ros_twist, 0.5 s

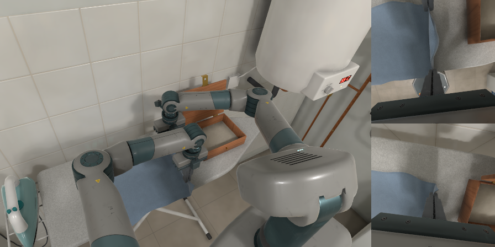R 632 -240 938, 0 1 -100, -17 -99 -1, 2. L 448 -192 939, 0 0 -100, -18 -98 0, 3. Base. Camera 54 250 1827, 50 -51 -70, -65 -75 8

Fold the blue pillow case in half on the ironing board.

right_twist: {linear: {x: 0.026, y: 0.143, z: 0.146}, angular: {x: -0.20, y: 0.02, z: 0.00}}
right_gripper: {position: 0.000}
left_twist: {linear: {x: 0.030, y: 0.156, z: 0.146}, angular: {x: -0.21, y: 0.04, z: 0.00}}
left_gripper: {position: 0.000}
cmd_vel: {linear: {x: 0.000, y: 0.000}, angular: {z: 0.000}}
